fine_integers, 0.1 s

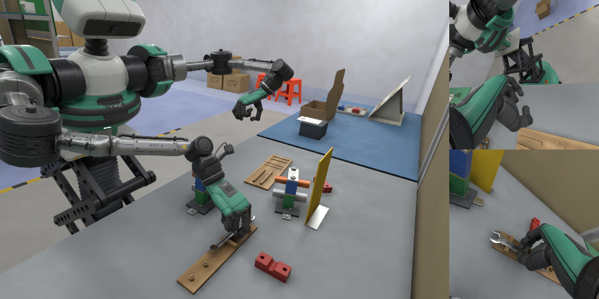R 632 -23 27, 5 -1 -100, 100 -5 6, 9, tips 15 35 124, 23 59 125, 6 58 125, -9 41 61, -21 40 56. L 430 347 173, 0 0 -100, 83 56 0, 13, tips 17 -27 107, 17 -67 108, 7 -44 74, -10 -40 66, -22 -39 60. Base. Camera 889 -473 483, -51 76 -42, 81 58 6
63248,-2258,2669,22395,21387,519,860,1509,3474,12414,2319,5852,12518,594,5815,12514,-945,4053,6127,-2084,4027,5560,43022,34710,17300,14771,27691,-28,1309,1722,-2717,10658,1718,-6698,10801,658,-4355,7387,-1002,-3962,6574,-2150,-3892,5979,0,0,0

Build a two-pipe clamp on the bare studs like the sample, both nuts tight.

63274,-2250,3123,22394,21386,524,0,1683,5022,11906,2201,5123,12249,557,5069,12188,-998,4050,5955,-2090,3984,5420,43018,34709,17301,14770,27690,-27,1255,1768,-2771,10660,1756,-6699,10816,658,-4401,7360,-1004,-3964,6589,-2126,-3894,5982,11,-7,-4
